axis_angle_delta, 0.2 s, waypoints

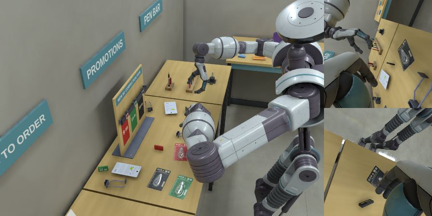R 584 -372 173, 55 12 -82, -77 46 -45, 64, tips 21 16 153, 30 100 155, 6 100 154. L 561 -24 157, 62 -18 -76, 9 98 -16, 46, tips 21 -13 153, 22 -103 155, 8 -54 93. Base. Camera 247 1332 1183, 26 -79 -56, -96 -29 -4

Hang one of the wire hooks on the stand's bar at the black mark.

right position: 0.0 0.0 0.0; rotation: 0.76 -0.50 0.41 0.1; index: 0.0 -0.1 0.0; middle: 0.0 0.0 0.0
left position: 0.6 -2.4 -5.0; rotation: 0.55 0.81 0.22 11.3; gripper: 4.6; thumb: 0.0 0.0 0.0; index: 0.0 0.0 0.0; middle: 0.0 0.0 0.0
base: 0.0 0.0 0.0
